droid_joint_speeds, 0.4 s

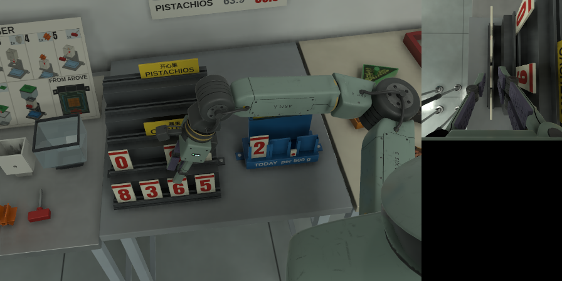R joints 28 98 -74 117 -77 78 5, 581 314 120, 2 39 -92, 100 -4 0, 24. Torso joints 594. Base. Camera -4 275 945, 62 -4 -78, -14 -99 -5

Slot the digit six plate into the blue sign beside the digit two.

[0.01, -0.06, -0.10, 0.04, -0.09, -0.07, 0.00, 1.00, 0.000, 0.000, 0.000, 0.000]
